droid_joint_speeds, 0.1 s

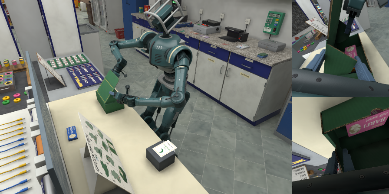R joints 76 46 -95 127 -147 80 95, 467 -149 125, 65 -1 -76, 10 99 8, 14. L joints 47 46 -68 95 -38 34 53, 482 43 134, 19 -96 -20, -78 -3 -63, 71. Torso joints 423. Base. Camera 885 1241 906, -41 -74 -54, -87 49 -1

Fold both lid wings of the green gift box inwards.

[0.02, 0.11, 0.08, 0.28, 0.25, 0.16, 0.03, 0.87, 0.00, 0.01, 0.00, 0.01, 0.00, -0.01, 0.00, 0.39, 0.000, 0.000, 0.000, 0.00]
